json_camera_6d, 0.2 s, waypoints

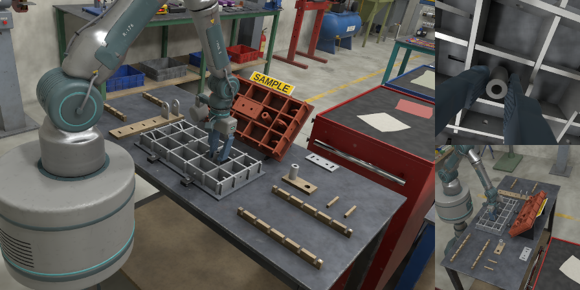R -10 30 1258, -11 86 49, -73 -41 55, 25. Base. Camera 692, 12 -87 -49
{"arm": {"position": [-0.010, 0.030, 1.258], "rotation": [-0.674, 0.296, -0.677, -0.730, -0.408, 0.548], "gripper": 0.025}, "base": [0.000, 0.000, 0.000]}

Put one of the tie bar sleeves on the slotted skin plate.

{"arm": {"position": [-0.010, 0.032, 1.260], "rotation": [-0.674, 0.296, -0.677, -0.730, -0.408, 0.548], "gripper": 0.000}, "base": [0.000, 0.000, 0.000]}
